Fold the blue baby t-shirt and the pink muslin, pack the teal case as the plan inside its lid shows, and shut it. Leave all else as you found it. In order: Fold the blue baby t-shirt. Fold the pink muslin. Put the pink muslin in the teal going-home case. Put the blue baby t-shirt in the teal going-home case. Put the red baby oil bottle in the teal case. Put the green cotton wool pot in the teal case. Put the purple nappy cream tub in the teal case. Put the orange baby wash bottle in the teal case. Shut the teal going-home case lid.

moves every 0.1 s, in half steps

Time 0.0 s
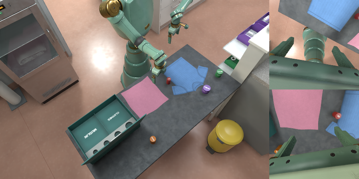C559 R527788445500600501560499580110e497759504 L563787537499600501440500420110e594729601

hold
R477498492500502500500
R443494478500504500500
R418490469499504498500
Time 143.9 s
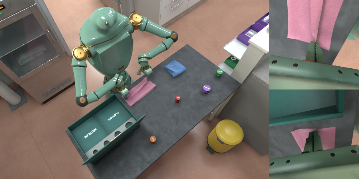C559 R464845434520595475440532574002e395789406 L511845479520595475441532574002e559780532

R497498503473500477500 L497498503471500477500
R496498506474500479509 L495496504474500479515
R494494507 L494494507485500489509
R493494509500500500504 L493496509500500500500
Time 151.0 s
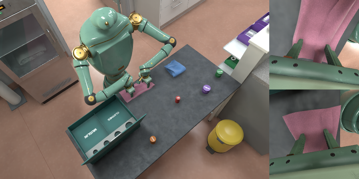C559 R470848446499600500438499578057e410789408 L503848469499600501438499579069e554778517

R494502507 L495502509
R494502507500500500506 L494502507500500500506
R494502507 L494502507
R496502506500500500505 L495502509500500500507
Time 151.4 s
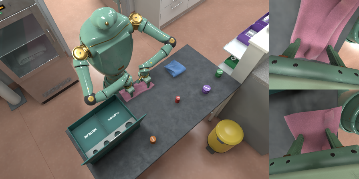C559 R469848447499600501437499578063e409790408 L502848470500600500438500578075e554779518

R494502507 L495502509
R496502506
hold
L499502503
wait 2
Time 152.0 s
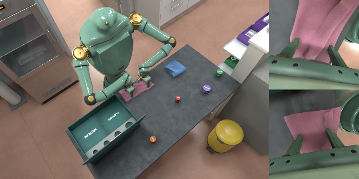C559 R469848448499600501437499578067e409790408 L502848471500600500438500578082e555779518

R499490503 L501490502500500500497
R498478501497500499494 L503476501500500500490
R499466492 L511464500499500498490
R497462482499502498486 L521462498501502497480
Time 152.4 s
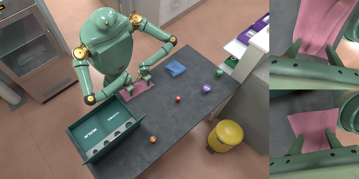C559 R468843447500600500437500578048e409787406 L503843471500600500438500578056e556776518

R493470464499504498500 L537472491502506499500
R490484450500506500486 L552484485500508500481
R489492444500506500500 L559492486500510500500
R488496446500506500500 L557496487500510500500
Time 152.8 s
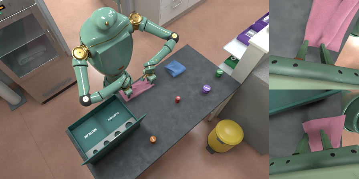C559 R466839437501600500441501580033e404783403 L514840468500600500443500582033e559772522

R491506458 L543504489
R495514474 L526514494
R497512488 L512512497
L504504500
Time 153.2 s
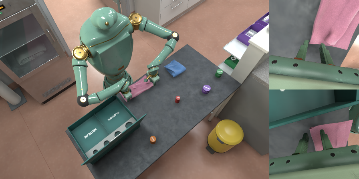C559 R465841432500600500442500581033e399783403 L519841467500600500444500583033e560772524

hold
hold
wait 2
L498498501
L497498499
